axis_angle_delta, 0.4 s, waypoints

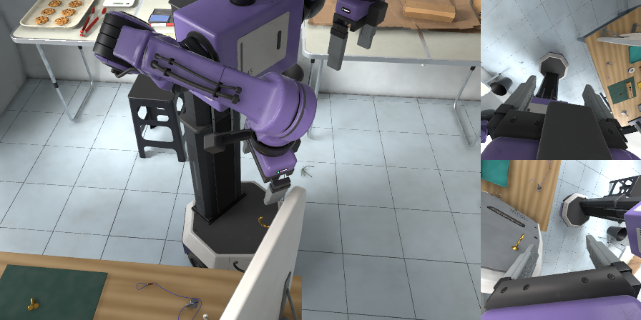R 465 -369 527, -25 13 -96, -88 38 28, 94. L 419 -61 607, 0 0 -100, 0 -100 0, 94. Camera 767 -715 1077, -47 46 -75, 70 71 -1

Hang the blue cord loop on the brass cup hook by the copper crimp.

right position: -5.7 0.1 -17.1; rotation: 0.64 0.70 0.32 13.4
left position: 0.0 0.0 0.0; rotation: 0.96 0.25 -0.13 0.1
